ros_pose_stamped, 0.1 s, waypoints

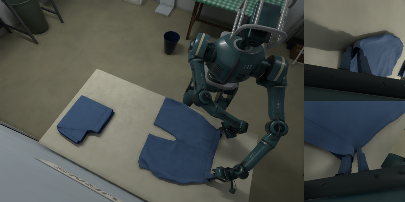R 324 127 802, -9 -27 -96, -76 -61 24, 14. L 655 116 802, 33 -54 -78, 10 -80 59, 15. Base. Camera 860 -224 1915, -45 -14 -88, -37 93 4
right_pose: {position: {x: 0.3243, y: 0.1269, z: 0.8023}, orientation: {x: 0.896, y: -0.419, z: 0.015, w: 0.143}}
right_gripper: {position: 0.0138}
left_pose: {position: {x: 0.6551, y: 0.1161, z: 0.8018}, orientation: {x: 0.937, y: 0.099, z: 0.144, w: 0.302}}
left_gripper: {position: 0.0152}
base: {forward: 0.0000, left: 0.0000, turn_left: 0.000}

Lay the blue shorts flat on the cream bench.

right_pose: {position: {x: 0.3247, y: 0.1268, z: 0.8023}, orientation: {x: 0.897, y: -0.419, z: 0.014, w: 0.143}}
right_gripper: {position: 0.0139}
left_pose: {position: {x: 0.6549, y: 0.1181, z: 0.7987}, orientation: {x: 0.940, y: 0.100, z: 0.140, w: 0.296}}
left_gripper: {position: 0.0164}
base: {forward: 0.0001, left: 0.0003, turn_left: 0.001}
